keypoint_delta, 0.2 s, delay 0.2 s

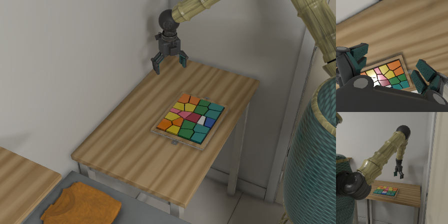R 0 1032 1459, 0 100 0, 92 0 39, 112. Base. Camera 1173, 0 66 75, 100 1 0

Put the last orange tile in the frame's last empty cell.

done
